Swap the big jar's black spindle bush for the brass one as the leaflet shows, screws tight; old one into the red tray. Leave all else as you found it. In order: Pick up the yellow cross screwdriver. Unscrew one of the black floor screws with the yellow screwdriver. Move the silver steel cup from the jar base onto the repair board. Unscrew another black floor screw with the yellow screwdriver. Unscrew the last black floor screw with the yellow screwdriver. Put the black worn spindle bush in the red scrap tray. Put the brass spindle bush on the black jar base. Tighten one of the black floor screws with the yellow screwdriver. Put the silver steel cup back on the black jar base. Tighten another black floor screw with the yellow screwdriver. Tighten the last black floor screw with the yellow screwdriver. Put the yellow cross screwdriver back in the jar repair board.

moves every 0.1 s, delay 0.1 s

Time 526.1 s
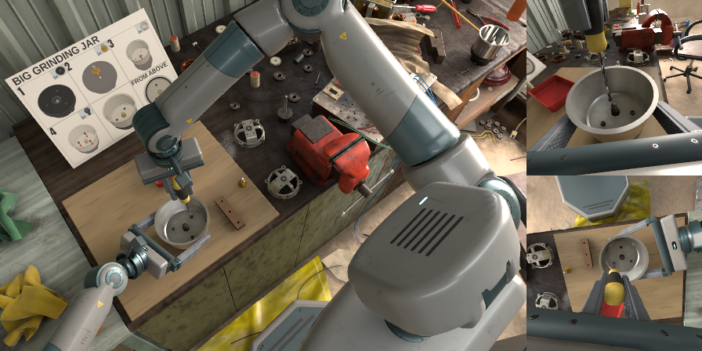C561 R453720357500600501400500495029e522611387 L452754352552550570580500440121e402698225

R502506500500548500500
R502506501500525500500
hold
hold
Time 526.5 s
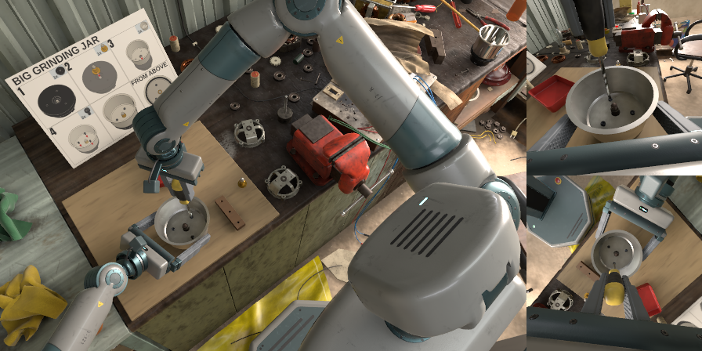C561 R454722357500600501407500535029e520608384 L452754352552550570580500440121e402698225

hold
hold
R501502500500475500500
R501502500500450500500
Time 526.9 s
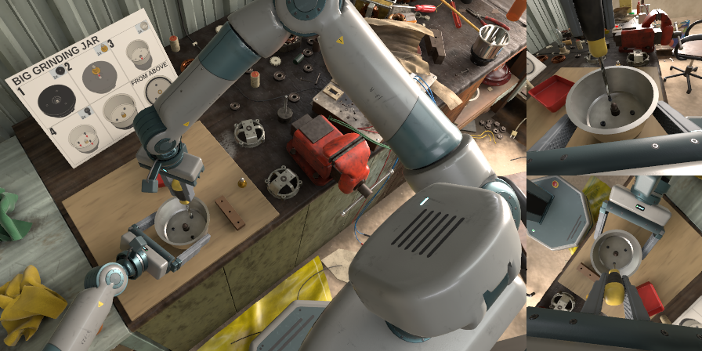C561 R454722357500600501407500536029e520609384 L452754352552550570580500440121e402698225

R501502500500430500500
R501502500500424500500
R501502500500422500500e504527519
R501502500500421500500
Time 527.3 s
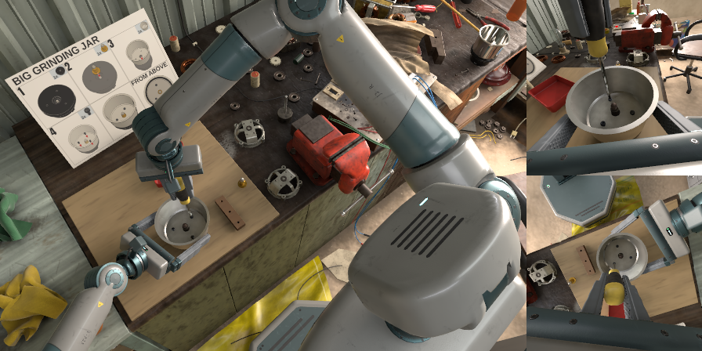C561 R453722357500600502407501464029e522616390 L452754352552550570580500440121e402698225

R501502500500422500500e504525516
R502502500499423500500
R502502500499424500500e504522513
R502502500499424500500
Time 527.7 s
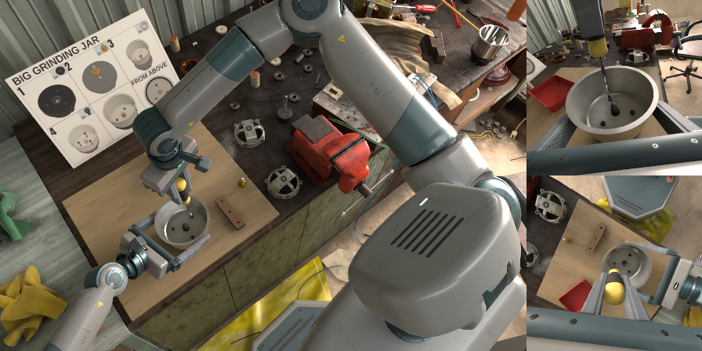C561 R453721357499600501468501405029e523622395 L452754352552550570580500440121e402698225

R502502500500424500500
R502502500500424500500
R502502500500424500500e502521509
R502502501499424500500
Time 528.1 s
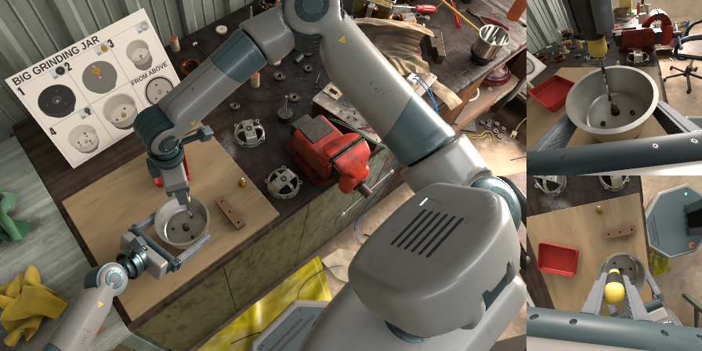C561 R453721357499600500551501414029e524628398 L452754352552550570580500440121e402698225

R502502501499424500500
R502502500500425501500e501517506
R502502500500425501500
R502502500500424501500
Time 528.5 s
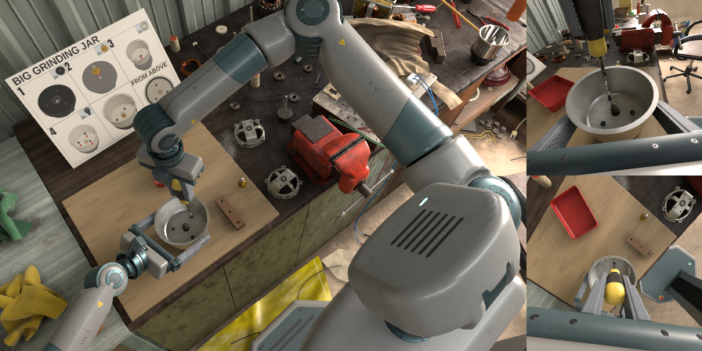C561 R453721357500600499600500492029e525633400 L452754352552550570580500440121e402698225

R502502500500424500500
R501502501500424500500e499515503
R502502501500425500500
R502502501500425500500
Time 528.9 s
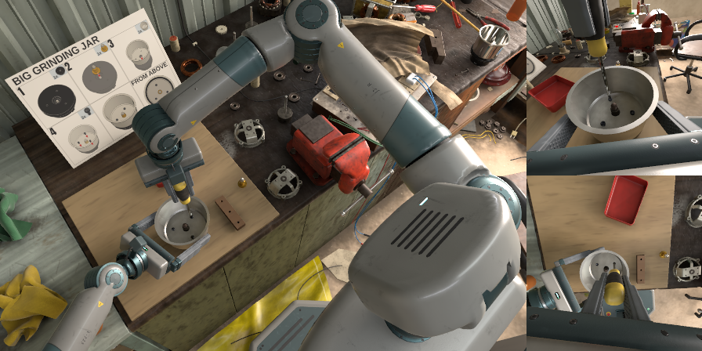C561 R454721357501600499571500570029e524637401 L452754352552550570580500440121e402698225

R502502501500432501500
R502501501500452500500
R501499501499482500500
R501495500499518500500e500495499
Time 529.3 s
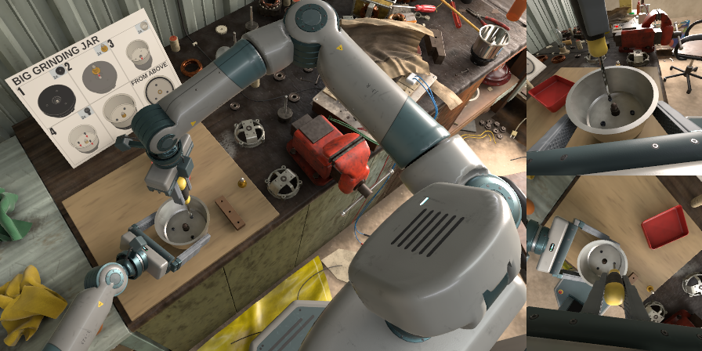C561 R454721357501600500521500598029e524640401 L452754352552550570580500440121e402698225

R501492500500547500500e501489498
R501492499500564501500e502485498
R501494499500571500500
R501497500500574500500
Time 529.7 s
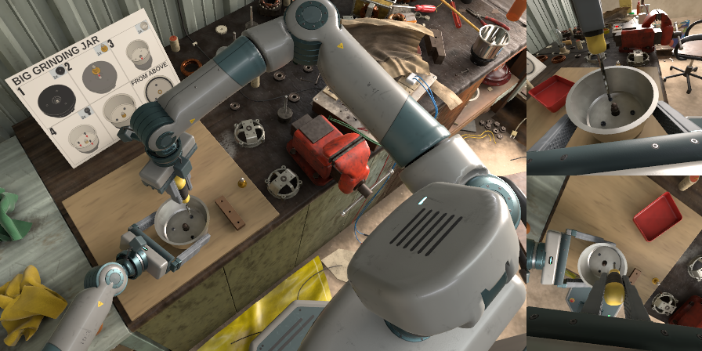C561 R453720357501600499573500568029e525635401 L452754352552550570580500440121e402698225

R501498500500575500500
R501499500500575500500e501487497
R501499500500574500500
R501499500500574500500
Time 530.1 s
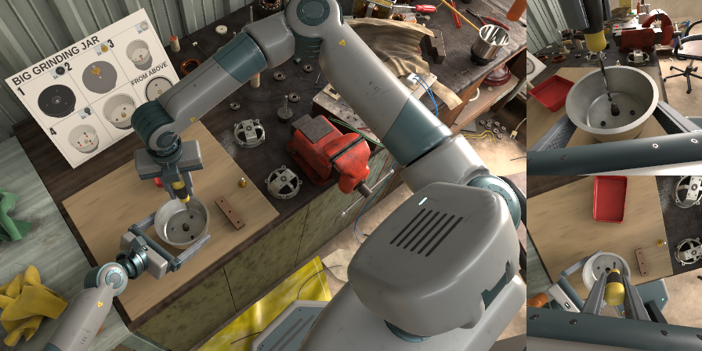C561 R453720357500600499600500500029e525631400 L452754352552550570580500440121e402698225

R501499500500574501500
R501498500500574501500e499485494
R502498500500574501500
R502499500499574500500
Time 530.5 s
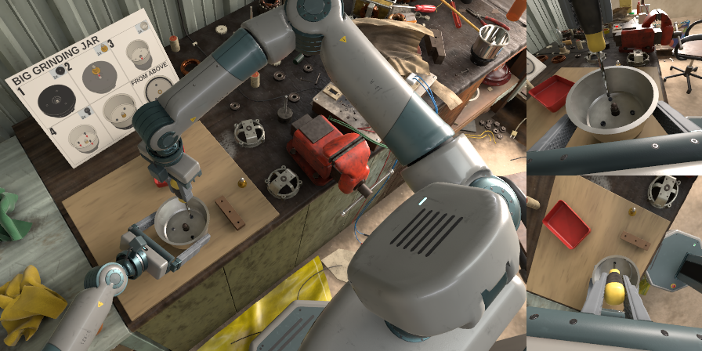C561 R453720357499600499566500425029e525626398 L452754352552550570580500440121e402698225

R502499501499574500500e496483490
R501499500500575500500
R501498501500576500500
R502499500500577500500
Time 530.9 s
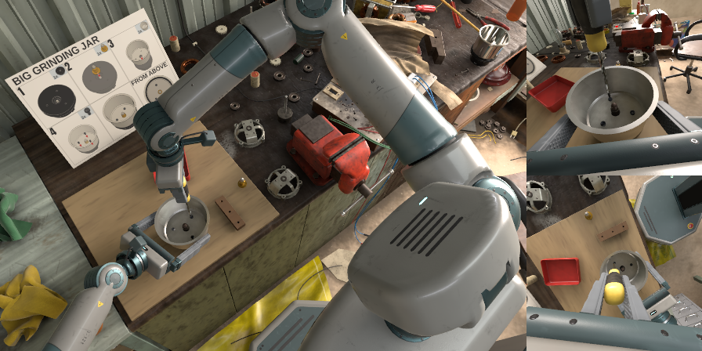C561 R453720357499600500487500401029e524620394 L452754352552550570580500440121e402698225

R502499500500578500500
R502499501500578500500e493479482
R502498500500578499500
R502499500500578500500
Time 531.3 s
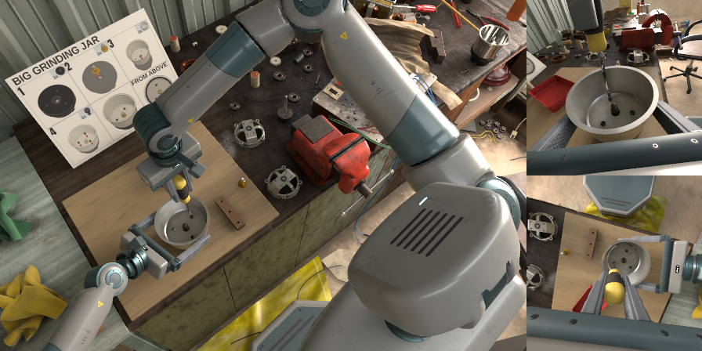C561 R453720357499600501415500448029e522612389 L452754352552550570580500440121e402698225

R502502500500578500500
R502505500500565500500
R502506500500541500500
R502505500500506500500
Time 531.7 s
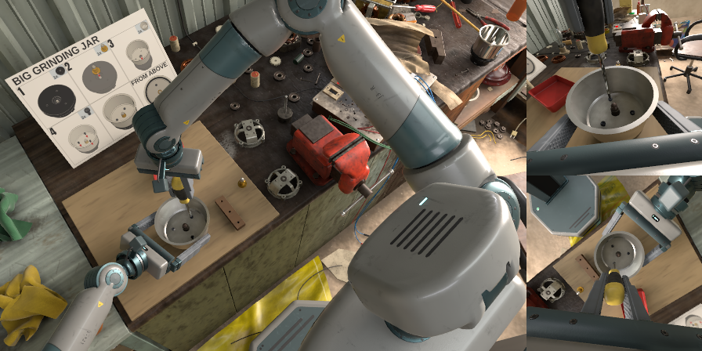C561 R454721357500600501404500527029e520607383 L452754352552550570580500440121e402698225

R501503500500470500500
R501502500500444500500
R501502500500430500500
R501502500500425500500e505526521
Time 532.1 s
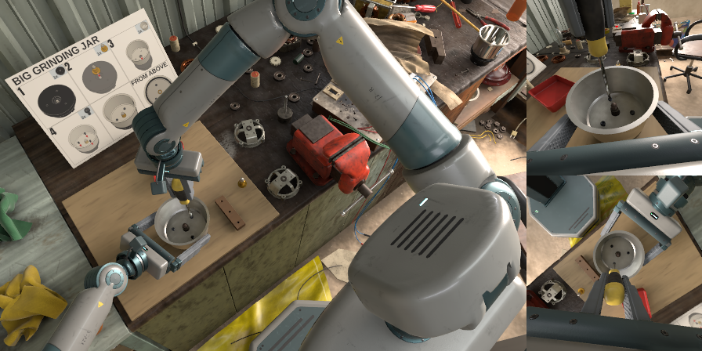C561 R453721357500600502400500496029e521611387 L452754352552550570580500440121e402698225

R502502500499424500500
R502502500499423500500
R502502500499423500500e505525517
R502502500499423500500
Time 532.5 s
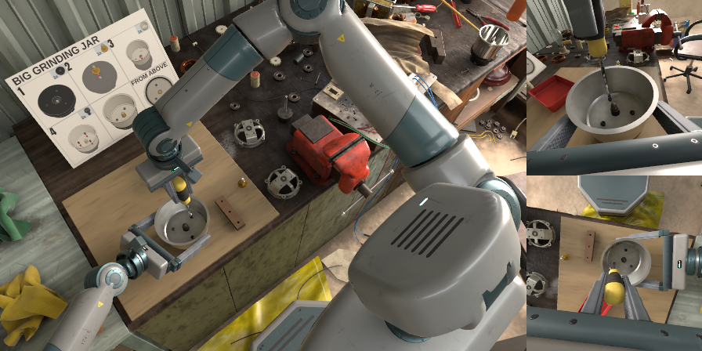C561 R453721357499600501438501422029e522618393 L452754352552550570580500440121e402698225

R502502500500423500500
R502502500500423500500
R502502500500423500500e503523512
R502502501500423500500
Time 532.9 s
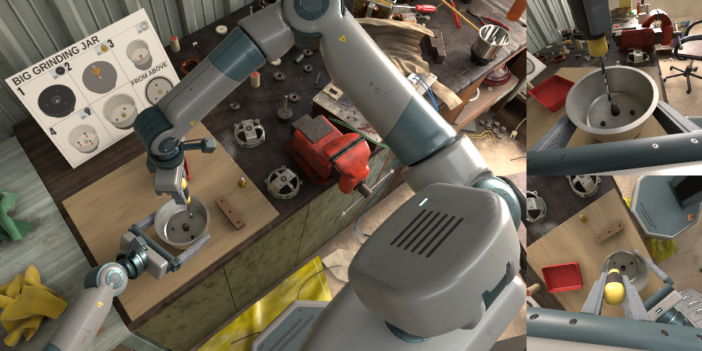C561 R453721357499600500530501405029e524625397 L452754352552550570580500440121e402698225

R502502500500423500500
R502502500500423500500e501521508
R502502500500423500500
R502502500500423500500e499519505
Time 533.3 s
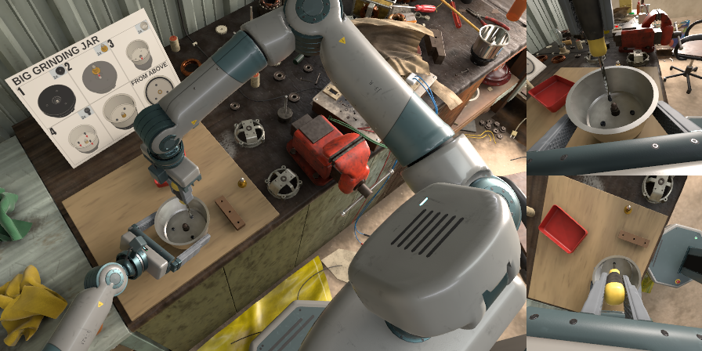C561 R453721357499600499587500451029e524631399 L452754352552550570580500440121e402698225

R502502501500423500500
R502502501500423500500e499517504
R502502501500423500500
R502502501500423500500
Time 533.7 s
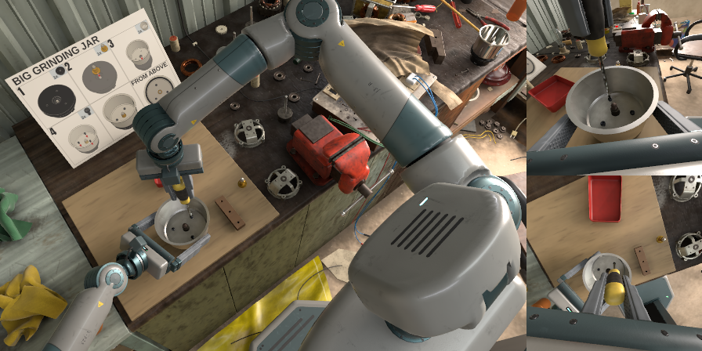C561 R453721357500600499594500535029e524635401 L452754352552550570580500440121e402698225

R502502501500423500500e498515502
R502502501500436500500
R502502500500459500500
R501502500500480500500
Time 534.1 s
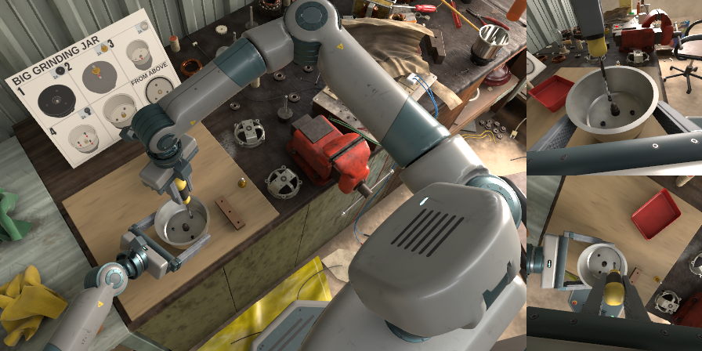C561 R454721357501600500540500592029e524638401 L452754352552550570580500440121e402698225

hold
hold
hold
R502497501
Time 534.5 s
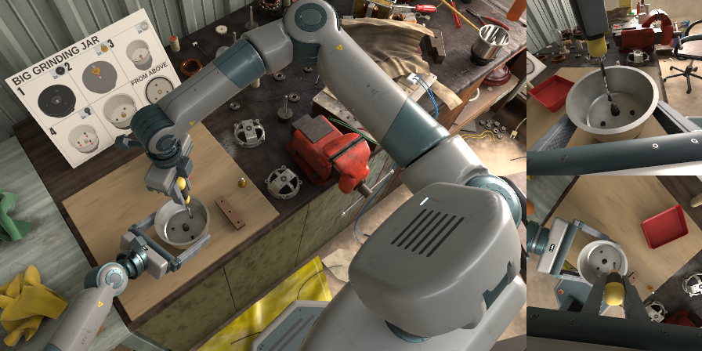C561 R453721357501600500531500595029e524638401 L452754352552550570580500440121e402698225

R502492501
R502484501
R502476500
R504465500 L502496500
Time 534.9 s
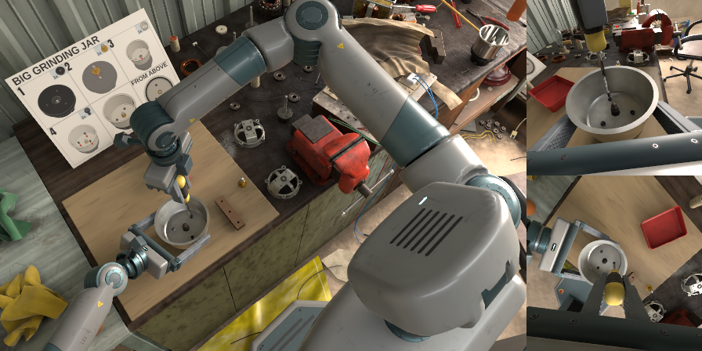C561 R454716357501600500530500595029e525637401 L452754352552550570580500440121e402698225

R507456502e509475500 L502493500
R517453505e518472505 L501486500
R531458509e528474511 L502480500
R546468513e541481520 L502470500
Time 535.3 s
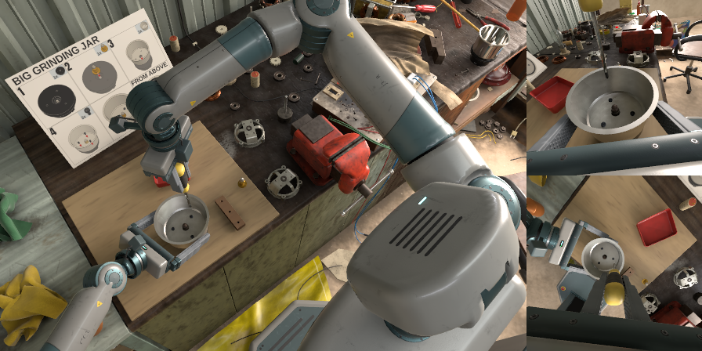C561 R460702359501600500530500595029e530628402 L452750352552550570580500440121e402696225

R558477518e550487525 L501463500
R566484520e557491527 L496461502499498500500
R569488521e561494526 L489464504499496500500
R570488521e564496524 L477474509498491501500
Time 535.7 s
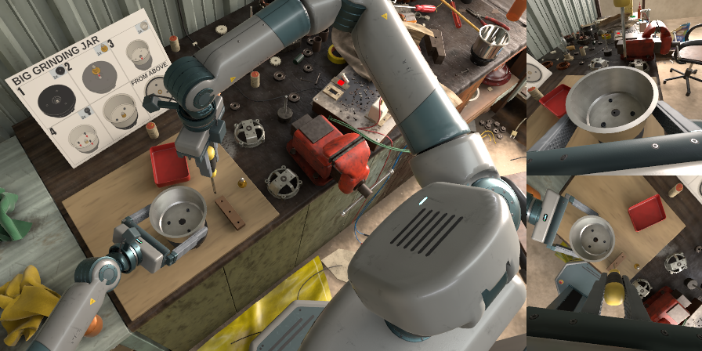C561 R480697366500600500530500595029e548623411 L450738353550551570582500442121e399689224

R570488521e566497521 L465485513498487501500
R570489521e569500519 L454495517498483501500
R569489521e569502515 L448501519499481501500
R567489520e568504511 L445504520500479501500
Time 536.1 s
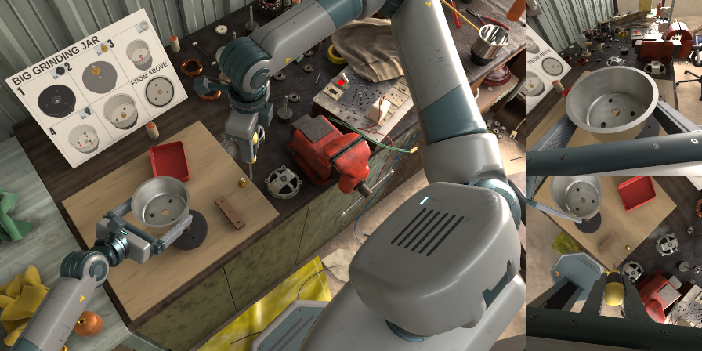C561 R503693373500600500530500595029e571622417 L435737359535553577591499459121e398684224

R562490518e566505508 L444505520501479501500
R550492514e553506505 L446504519502480500500
R536494510e539505503 L450503517503481500500
R521496506e521503501 L459503513503484500500
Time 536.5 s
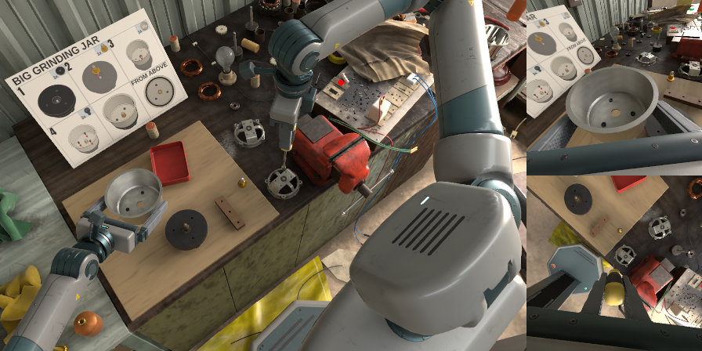C561 R518691377500600499530500595029e591624419 L417739365517551584598500480121e398685225

L470502509503488500500
L483500505
hold
hold
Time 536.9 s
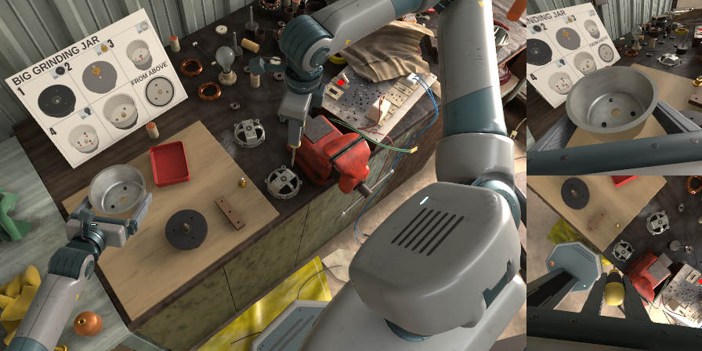C561 R519691378501600500530500595029e593624419 L411739367511550586599500488121e399689225

hold
hold
L501505500
L501513499
L501526499
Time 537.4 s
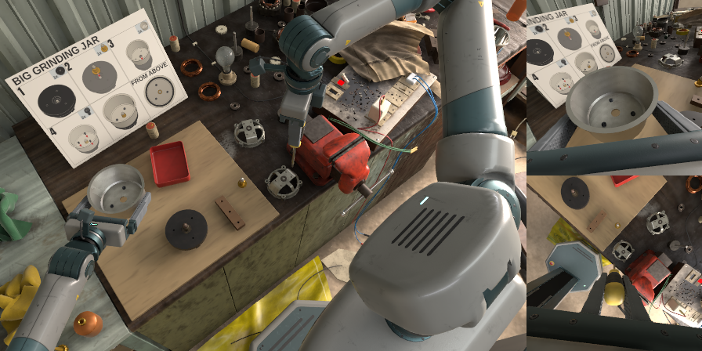C561 R520691378501600500530500595029e593624419 L411740367510550586599500488121e399690226

L501536498
L501542499e505516509
L501543499
L501537499
